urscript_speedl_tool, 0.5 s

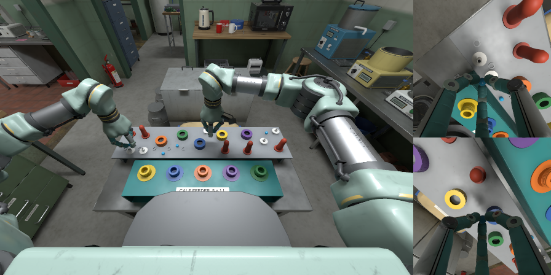R 22 452 411, 0 100 1, -93 0 -37, 10, tips 0 -12 146, 12 7 146, -11 7 146. L -329 471 356, -1 100 0, 5 0 100, 10, tips 0 13 146, 11 -6 147, -11 -6 147. Base. Head 0 50. Camera 617, 0 77 64, 100 0 0

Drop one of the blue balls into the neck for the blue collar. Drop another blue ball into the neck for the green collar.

speedl(in_tool([0.198, -0.104, -0.003, -0.01, 0.01, -0.03]), a=5) # right
rq_move(255) # right
set_thumb([0.000, 0.000, 0.000]) # right
set_index([0.000, 0.000, 0.000]) # right
set_middle([0.000, 0.000, 0.000]) # right
speedl(in_tool([-0.211, -0.097, -0.002, 0.00, 0.00, 0.04]), a=5) # left
rq_move(255) # left
set_thumb([0.000, 0.000, 0.000]) # left
set_index([0.000, 0.000, 0.000]) # left
set_middle([0.000, 0.000, 0.000]) # left
set_base([0.000, 0.000, 0.000])
set_head([0.00, 0.00])
